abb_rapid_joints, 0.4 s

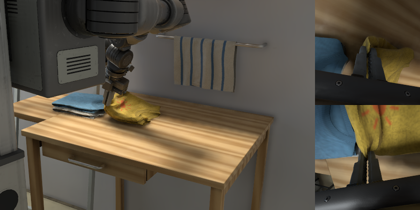R joints 87 -13 -114 76 -43 -2 -15, 488 175 76, 8 39 -92, 27 -89 -36, 5. L joints 87 34 -111 87 -45 -11 -20, 639 235 77, 36 -18 -92, 28 -91 29, 6. Torso joints 735. Base. Camera -528 -834 524, 76 57 -31, 61 -79 3
T_ROB_R: MoveAbsJ [87.4,-13.0,-114.4,75.9,-43.4,-1.6,-14.5], vmax, fine, tool0;
T_ROB_R: g_MoveTo 5.3;
T_ROB_L: MoveAbsJ [87.1,34.4,-111.4,87.4,-45.2,-11.3,-19.8], vmax, fine, tool0;
T_ROB_L: g_MoveTo 5.6;
Set_torso [734.9];
Set_base [0.0,0.0,0.0];

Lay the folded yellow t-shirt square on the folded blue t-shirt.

T_ROB_R: MoveAbsJ [85.8,-14.8,-113.5,73.5,-41.1,-1.2,-15.8], vmax, fine, tool0;
T_ROB_R: g_MoveTo 5.6;
T_ROB_L: MoveAbsJ [88.2,37.6,-112.8,89.1,-45.8,-10.7,-20.4], vmax, fine, tool0;
T_ROB_L: g_MoveTo 5.8;
Set_torso [737.5];
Set_base [0.1,0.0,0.0];
